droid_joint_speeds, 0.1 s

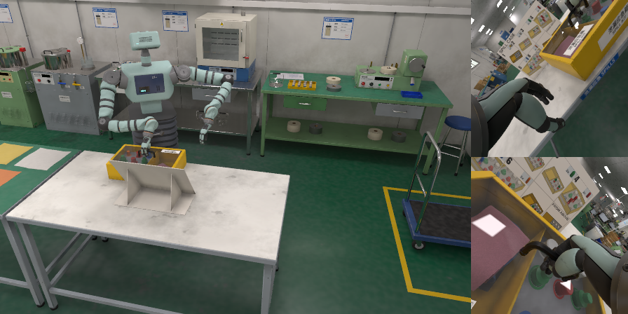R joints 41 24 -63 103 63 -139 160, 412 -94 115, 1 1 -100, 76 -64 1, 0, tips 11 48 97, 17 32 99, 4 34 99. L joints 33 80 -62 117 65 -34 27, 384 278 142, 1 0 -100, -78 62 -1, 40, tips 12 -13 104, 18 -66 105, 3 -66 105. Torso joints 370. Base. Camera 2422 -199 1232, -82 28 -50, 32 95 1

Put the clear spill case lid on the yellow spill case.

[-0.01, 0.00, 0.07, 0.07, 0.08, -0.14, 0.04, 1.00, 0.000, 0.000, 0.000, 0.000, 0.000, 0.000, 0.000, 0.000, 0.000, 0.00, 0.00, 0.00, 0.01, -0.01, 0.00, 0.01, 0.50, 0.000, 0.000, 0.000, 0.000, 0.000, 0.000, 0.000, 0.000, 0.000, 0.000, 0.000, 0.000, 0.00]
